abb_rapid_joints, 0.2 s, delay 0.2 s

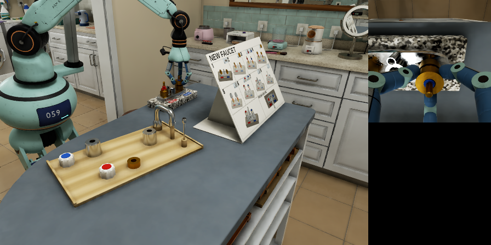R joints -43 39 81 -7 55 -15, 413 394 920, -1 -2 -100, 47 88 -2, 30, tips 0 -23 146, 20 11 146, -20 13 146. Torso joints 266. Camera 1140 -494 1292, -55 70 -45, 79 62 0
MoveAbsJ [-42.8,39.5,80.6,-7.3,55.0,-15.3], vmax, fine, tool0;
g_MoveTo 29.8;
Set_thumb [0.0,-22.6,146.1];
Set_index [19.7,11.0,145.9];
Set_middle [-19.7,12.7,146.2];
Set_torso [266.3];

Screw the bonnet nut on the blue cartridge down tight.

MoveAbsJ [-42.7,39.2,80.8,-7.3,55.0,34.0], vmax, fine, tool0;
g_MoveTo 14.8;
Set_thumb [0.0,-15.7,143.6];
Set_index [9.6,6.0,141.8];
Set_middle [-11.9,5.6,142.7];
